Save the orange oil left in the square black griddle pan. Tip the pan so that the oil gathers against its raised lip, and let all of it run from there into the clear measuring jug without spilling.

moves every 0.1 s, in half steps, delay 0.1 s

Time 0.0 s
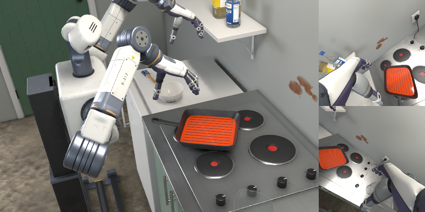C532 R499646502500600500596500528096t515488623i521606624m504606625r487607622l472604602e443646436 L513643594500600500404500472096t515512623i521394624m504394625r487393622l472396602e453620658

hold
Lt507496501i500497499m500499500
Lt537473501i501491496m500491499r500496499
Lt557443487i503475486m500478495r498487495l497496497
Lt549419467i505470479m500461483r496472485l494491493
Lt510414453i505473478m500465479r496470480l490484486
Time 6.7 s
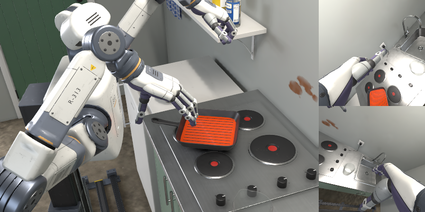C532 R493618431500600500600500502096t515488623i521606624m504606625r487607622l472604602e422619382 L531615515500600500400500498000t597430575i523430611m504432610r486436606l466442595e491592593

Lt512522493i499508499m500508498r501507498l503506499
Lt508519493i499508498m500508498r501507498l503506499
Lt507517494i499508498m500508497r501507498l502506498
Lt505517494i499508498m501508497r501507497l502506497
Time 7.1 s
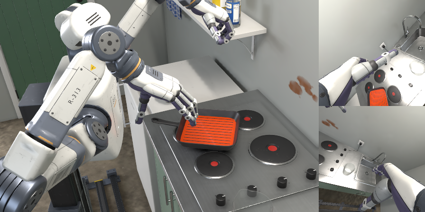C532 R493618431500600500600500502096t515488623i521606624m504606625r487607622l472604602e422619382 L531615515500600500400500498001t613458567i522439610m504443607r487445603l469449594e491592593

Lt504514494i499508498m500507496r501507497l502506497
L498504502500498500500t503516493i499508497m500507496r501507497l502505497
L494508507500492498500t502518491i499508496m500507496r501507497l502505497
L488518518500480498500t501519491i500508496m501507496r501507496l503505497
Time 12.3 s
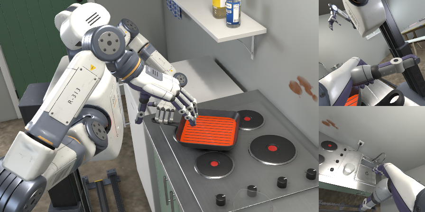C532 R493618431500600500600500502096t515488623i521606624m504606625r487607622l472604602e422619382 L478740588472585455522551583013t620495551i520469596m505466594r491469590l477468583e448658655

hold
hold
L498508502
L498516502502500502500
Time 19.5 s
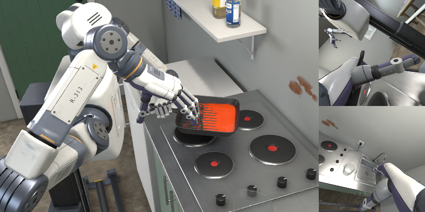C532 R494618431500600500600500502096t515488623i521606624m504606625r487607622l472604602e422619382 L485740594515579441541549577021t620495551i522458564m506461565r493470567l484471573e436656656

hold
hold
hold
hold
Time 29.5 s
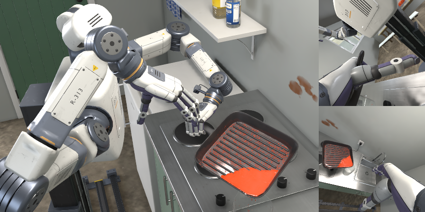C532 R494619430500600500600500502096t515488623i521606624m504606625r487607622l472604602e422619382 L513707519491590458575534557021t620495551i521458563m505461565r492470568l483470574e504652621

L498476502
L498476502
L498476500484500472500
L498476500
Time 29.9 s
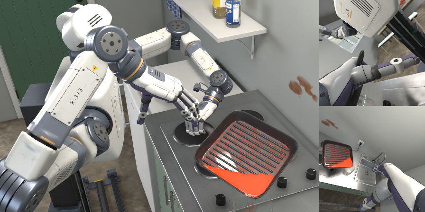C532 R494619430500600500600500502096t515488623i521606624m504606625r487607622l472604602e422619382 L513706519491591460575533557021t620495551i521458563m505461565r492470568l483470574e504650621

L498476500484500472500
L498476502486500472500
L498474502486500472500i500500501m501499499
L498472500486500472500m501498498
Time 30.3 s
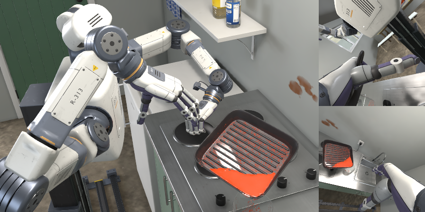C532 R494619430500600500600500502096t515488623i521606624m504606625r487607622l472604602e422619382 L513705519491592462575531558021t620495551i521458563m505461565r492470568l483470575e504649620

L498472500486500472500i500499502m501497497
L498472500486500472500
L496472499486500472500i500499500
L496472499486498472500i500500499m499498496
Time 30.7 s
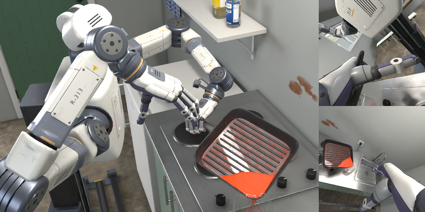C532 R494619430500600500600500502096t515488623i521606624m504606625r487607622l472604602e422619382 L513703519492593465575529559021t620495551i521458565m506460565r492469568l483469575e505647619

L498472500486498470500
L498472500488500471500
L498474500488500473500
L498476500
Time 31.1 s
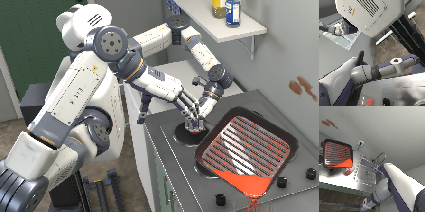C532 R494619431500600500600500502096t515488623i521606624m504606625r487607622l472604602e422619382 L513701518493595468575526561021t620495551i521458564m506460565r492469568l483469575e505644618

hold
hold
hold
Lm500499499
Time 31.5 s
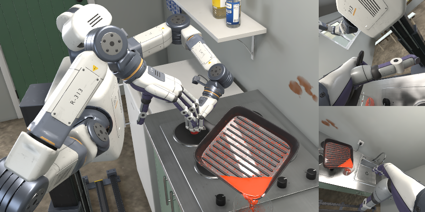C532 R494619430500600500600500502096t515488623i521606624m504606625r487607622l472604602e422619382 L513701518493595469575525561021t620495551i521458564m506460565r491469568l483469575e505643618

Lm499498498
L496482501
L494480501
Lm499498497
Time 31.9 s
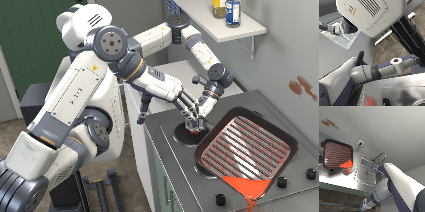C532 R494619430500600500600500502096t515488623i521606624m504606625r487607622l472604602e422619382 L513701518493595469575525562021t620495551i521458564m505460565r491469568l483469575e505643618

Lm500498496
hold
hold
hold
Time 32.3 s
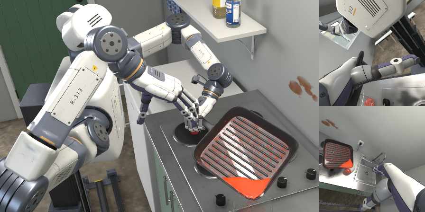C532 R494619430500600500600500502096t515488623i521606624m504606625r487607622l472604602e422619382 L513700518493595469575525561021t620495551i521458564m505461565r491469568l483469575e505643618

hold
hold
hold
hold
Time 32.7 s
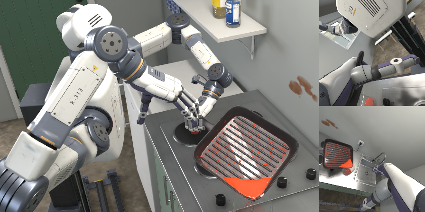C532 R494619430500600500600500502096t515488623i521606624m504606625r487607622l472604602e422619382 L513700518493595469575525562021t620495551i521458564m506461565r491469568l483469575e505643618

hold
hold
hold
hold
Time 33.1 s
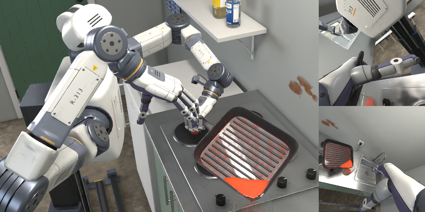C532 R494619430500600500600500502096t515488623i521606624m504606625r487607622l472604602e422619382 L513700518493595469575525561021t620495551i521458564m506461565r491469568l483469575e505643618

hold
hold
hold
L498480502483500474500
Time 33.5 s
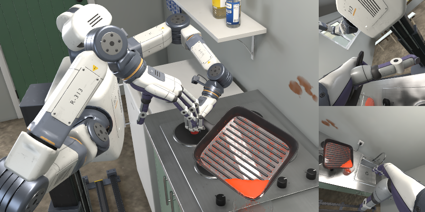C532 R494619430500600500600500502096t515488623i521606624m504606625r487607622l472604602e422619382 L513700518493595469575525562021t620495551i521458564m506461565r491469568l483469575e505643618

L498478502
L496476501485500474500
L496476499
L496476499485498474500
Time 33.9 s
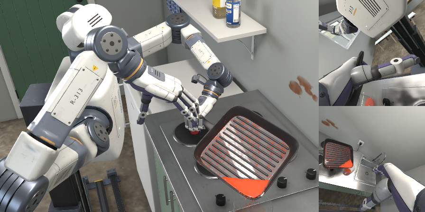C532 R494619430500600500600500502096t515488623i521606624m504606625r487607622l472604602e422619382 L513700518493595470574525562021t620495551i521458564m506461565r491469568l483469575e505642618

L496474499487498475500
L496472499488498473500
L496472499488498473500e502480492
L496472499488498473500e500480490
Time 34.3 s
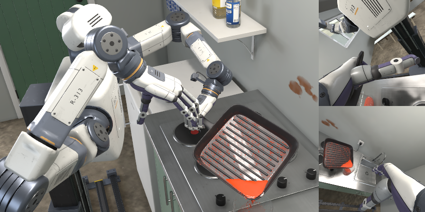C532 R494619430500600500600500502096t515488623i521606624m504606625r487607622l472604602e422619382 L513698518494596473574523564021t620495551i521458564m506461565r491469568l483469575e505640617

Re500498498 L496474499488498473500e499484496
L496476499486496472500e493490494
Re493504511 L496474501485496474500e494492499
L496468501485496474500e493486494
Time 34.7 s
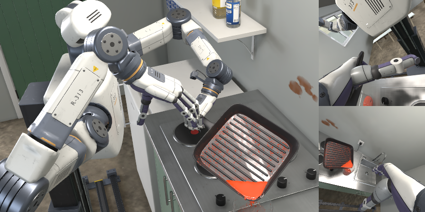C532 R494619430500600500600500502096t515488623i521606624m504606625r487607622l472604602e423618381 L512696517494597478573519565021t620495551i521458564m505461565r491469569l483469576e507635614

Re497504505 L496472501486498472500e493492496
L496472501486498472500e493486496
Re497506505 L496474499486498472500e493490494
L495466497490496473500e494480490
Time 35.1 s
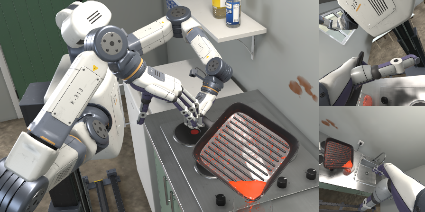C532 R494619431500600500600500502096t515488623i521606624m504606625r487607622l472604602e422619381 L512695516494598481573517566021t620495551i521458564m505461565r491469568l482468576e507634613

Re498506508 L497466495490496471500e494480488
L497462495492496472500e495472485
Re499504506 L497464495490496471500e493476484
L495462495492496473500e493470484
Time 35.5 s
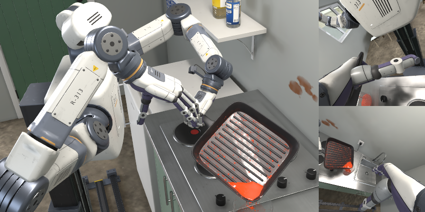C532 R494619431500600500600500502096t515488623i521606624m504606625r487607622l472604602e422619381 L512692515495599487572512568021t620495551i521458564m505461565r491469569l482468576e507630610

L495466495492496473500e493476484
L495464495492496473500e494472482
L497466495490496473500t500499500m500498499e490474481
L497464495492494473500t500496502m500497499e490472481
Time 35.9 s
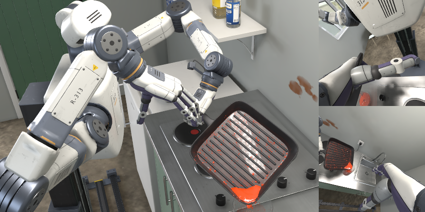C532 R494619430500600500600500502096t515488623i521606624m504606625r487607622l472604602e423619381 L512688514496600494572507569021t620495551i521458564m505461564r490469569l482468576e508625606

L495464495492494473500t500494503e490472481
L495466493492496473500t500492502m500497498e490472479
L495466493492496473500t500493499m500498497e489472477
L494462490494496474500t500495499m500498496e488466473
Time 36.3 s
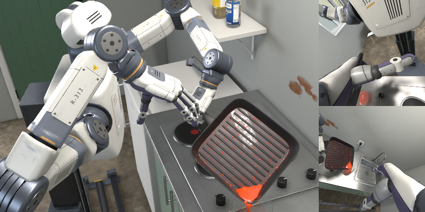C532 R494619431500600500600500502096t515488623i521606624m504606625r487607622l472604602e422619381 L512684512497600502570501571015t620489553i521458564m506460565r490469569l482468576e508620601

L494460488496494472500e489462469
L495460487498494473500e488462464
L495460487498494473500e486462462
L495462485498494473500e486462462
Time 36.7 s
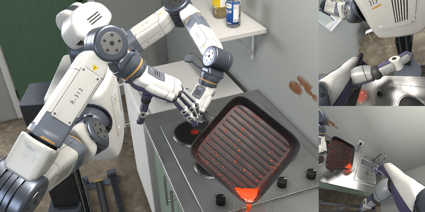C532 R494619430500600500600500502096t515488623i521606624m504606625r487607622l472604602e422619382 L512681510498599510569494572012t620486552i521458564m506460564r490469569l481467576e508616596

L493460484498494473500e485458460
L494462482498494473500t500509501m499500499e485458458
L494464482498494473500t499505503e483458457
L494464482500492473500t499501502e483460455
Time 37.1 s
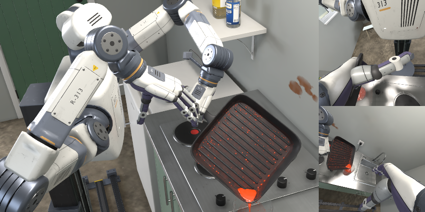C532 R494619430500600500600500502096t515488623i521606624m504606625r487607622l472604602e422619382 L511676507498598521567486573015t620488553i521458564m506460565r490468569l481467576e507611588

L492466480500492473500t499501499m500499497e484462453
L492466480500492473500t500503494e482462451
L493468478500494473500t500504496m500499496e481460449
L493468478500494471500t502499493m500500499e481462449
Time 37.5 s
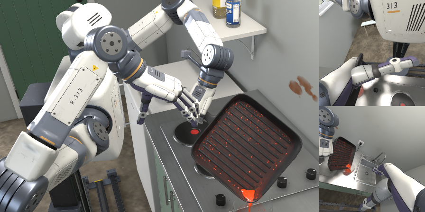C532 R494619430500600500600500502096t515488623i521606624m504606625r487607622l472604602e422619382 L511673503498595531565477573024t619497551i521458564m505460565r490468568l481466576e506607580

L492466480498494471500t503495490e480462450
L494466480498494471500t503493489m501499499e478464452
L494468480498492473500t502493490e478464452
L493472486496494472500m501498498e481468459
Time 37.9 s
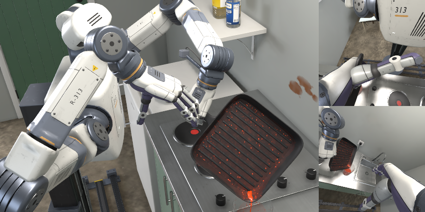C532 R494619430500600500600500502096t515488623i521606624m504606625r487607622l472604602e422619382 L510669499499592540563470572024t621498541i521458564m505460565r490468568l481466576e505604571

L494476490494496474500e480474469
L495480495492498473500e485480476
L495480495492496473500e491482477
Le488484479
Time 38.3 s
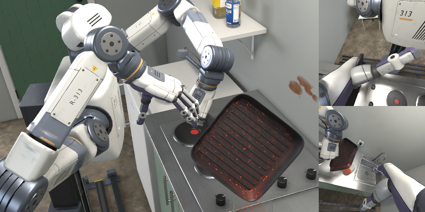C532 R494619430500600500600500502096t515488623i521606624m504606625r487607622l472604602e422619382 L510667497499590544561466571021t622494535i521458564m506459564r490468568l480466576e504604567

Le487478485
Le484474488
Le484474488
Le484476488
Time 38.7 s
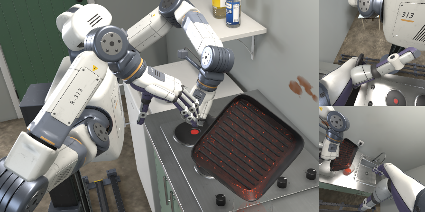C532 R494619430500600500600500502096t515488623i521606624m504606625r487607622l472604602e422619382 L510667496498589546561464571020t622494535i521458564m506459564r490468568l480466576e505605566

Le485476486
Le485476486
L496484499e485476486
Le485476486
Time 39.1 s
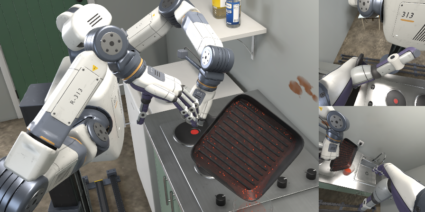C532 R494619430500600500600500502096t515488623i521606624m504606625r487607622l472604602e422619382 L510667496498589546561465571020t622493535i521458564m506459564r490468568l480466576e505605566

Le485476486
L496484499490500473500e485476486
Le485476486
Le485476486
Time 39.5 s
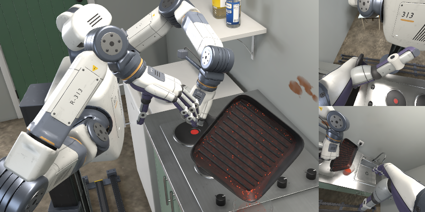C532 R494619430500600500600500502096t515488623i521606624m504606625r487607622l472604602e422619382 L510667496498589546561464571019t622493535i521458564m506459564r490468567l480466575e505605566

Le485476486
Le485476486
Le484476488
Le484476488
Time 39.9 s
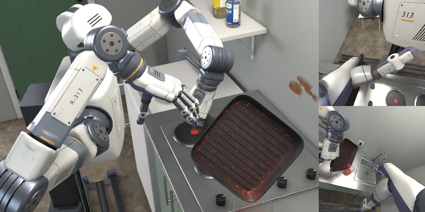C532 R494619430500600500600500502096t515488623i521606624m504606625r487607622l472604602e422619382 L510667496498589546561464571019t622492536i521458564m506459564r490468567l480466575e505605566

L496484499492498473500e484476488
Le484476488
Le484476488
Le484474490
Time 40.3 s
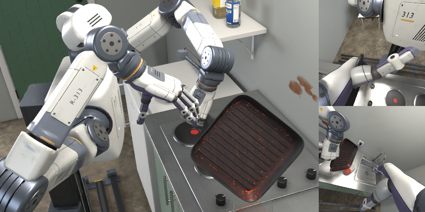C532 R494619430500600500600500502096t515488623i521606624m504606625r487607622l472604602e422619382 L510667496498588547561464571019t622492536i521458564m506459564r490468567l480466575e505605566

Le484474490
Le484474490
Le484474490
Le484474490
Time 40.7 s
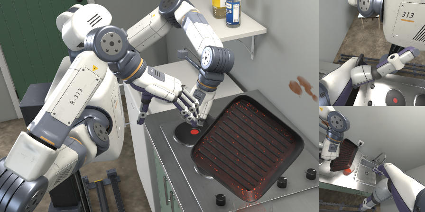C532 R494619430500600500600500502096t515488623i521606624m504606625r487607622l472604602e422619382 L510667496498588547561464571019t622492536i521458564m506459564r490467567l480466575e505605566

Le484474490
Le484474490
Le484474490
Le484474490
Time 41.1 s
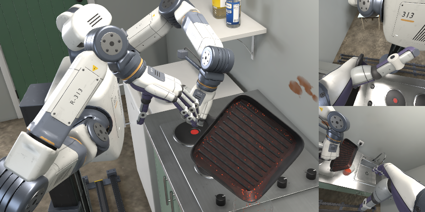C532 R494619430500600500600500502096t515488623i521606624m504606625r487607622l472604602e422619382 L510667496498588547561464571019t622492536i521458564m506459564r490468567l480466575e505605566

Le484474490
Le484474490
Le484474490
Le484474490
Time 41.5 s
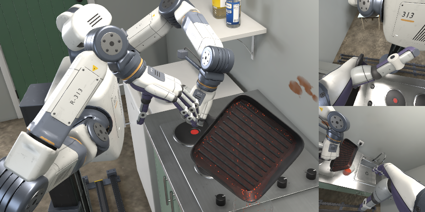C532 R494619430500600500600500502096t515488623i521606624m504606625r487607622l472604602e422619382 L510667496498588547561464571019t622492536i521458564m506459564r490468567l480466575e505605566

Le484474490
Le484474490
Le484474490
Le484474490
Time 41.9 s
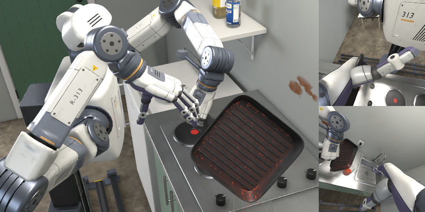C532 R494619430500600500600500502096t515488623i521606624m504606625r487607622l472604602e422619382 L510667496498588547561464571019t622492536i521458564m506459564r490468567l480466575e505605566

Le484474490
Le484474490
Le484474490
Le484474490
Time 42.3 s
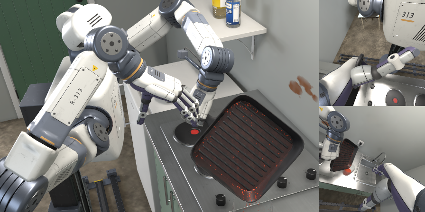C532 R494619430500600500600500502096t515488623i521606624m504606625r487607622l472604602e422619382 L510667496498588547561464571019t622492536i521458564m506459564r490468567l480466575e505605566

Le484474490
Le484474490
Le484474490
Le484474490
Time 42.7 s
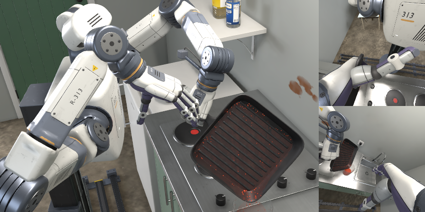C532 R494619430500600500600500502096t515488623i521606624m504606625r487607622l472604602e422619382 L510667496498588547561464571019t622492536i521458564m506459564r490468567l480466575e505605566

L497486503487500475500e488474499
L496488509483502474500e490474510
L498492520477504474500e492478533
L499496533467506474500e493484558
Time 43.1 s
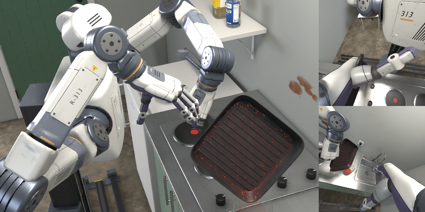C532 R494619430500600500600500502096t515488623i521606624m504606625r487607622l472604602e422619382 L510667497499589546561464570019t622492536i521458564m506459564r490468567l480466575e505605567

L502504546461508473500e493492578
L503508552455510473500e493504593
L501512551452510475500t500498496m498502500e492516597
L500516547450510476500t501498495m497502501r498500494e490526596
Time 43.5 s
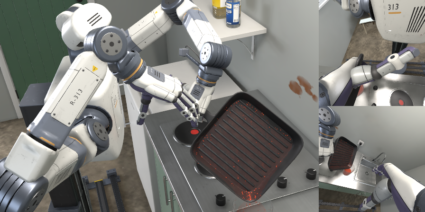C532 R494619430500600500600500502096t515488623i521606624m504606625r487607622l472604602e422619382 L511671504501595531565476572019t622492536i521458564m506459564r490468567l480466575e507608582

L499520541450510476500t501499495m497502500e490536590
L500522537450508478500t501501497r497499494e488544588
L501526533450508478500t500502499m500499498e487554583
L499532533448508478500t499503504m502498497e484562580
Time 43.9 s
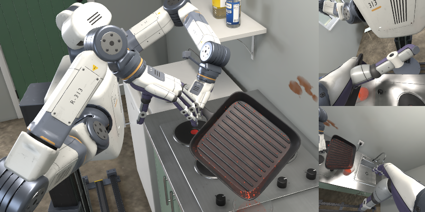C532 R494619430500600500600500502096t515488623i521606624m504606625r487607622l472604602e422619381 L512680513501600504570496571018t623492532i521458564m504461565r489468568l480466576e507621604

L496536534448506478500e480572578
Re499502506 L495540538446506477500e472578580
L487546550446502477500e457582591
Re497502505 L476550568446498475500t500500501m500499500e435586604
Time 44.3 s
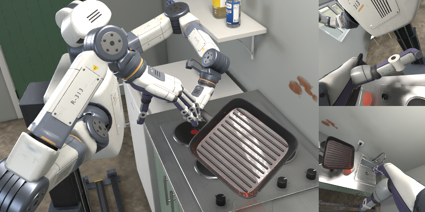C532 R494619430500600500600500502096t515488623i521606624m504606625r487607622l472604602e423619381 L512690518499599483572512568022t622496536i521458564m506461564r490469568l481467576e505632615

Re497498505 L466548585449494472500t500503502m500498500e415578612
Re496502507 L460550594451492471500t499505503m499497499e397578610
L458544595454490469500t499506504m499497498e386570603
L458544595456490469500t498506505m499497497e373560590
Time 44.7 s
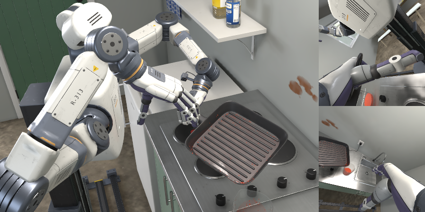C532 R494619431500600500600500502096t515488623i521606624m504606625r487607622l472604602e422619382 L507703532501592461570527566025t621499539i521458564m506460565r490470569l481468576e491647635

Re498500502 L458538595460488470500t497507506e370552575
Re500500500 L458528597465486472500e367538562
Re502500498 L454518602472484471500e361522551
Re502502498 L456512605480482473500e362510538
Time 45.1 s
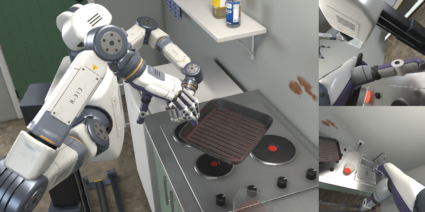C532 R494618431500600500600500502096t515488623i521606624m504606625r487607622l472604602e422619382 L500713550508584446565536567032t618506546i521458564m505460565r490470568l481468576e467655650

L457518599483482474500e369504528
L462532594486482472500t499502502m500500499e394508515
L464548586488484473500t498503504m501500498e416508508
L467556583489484475500t498504505m501500497e435508506
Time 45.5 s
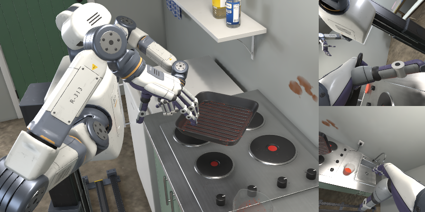C532 R494618431500600500600500502096t515488623i521606624m504606625r487607622l472604602e423619381 L493722573517581444555539574034t617508548i521458564m505460565r490471568l481469575e440654656

L468556579492486473500t498503504m500499496e448508503
L471548573494486472500t498504503m499498496e460506503
L478534561494490470500t497505502m499497497e467504499
L481524549494492470500e476504499
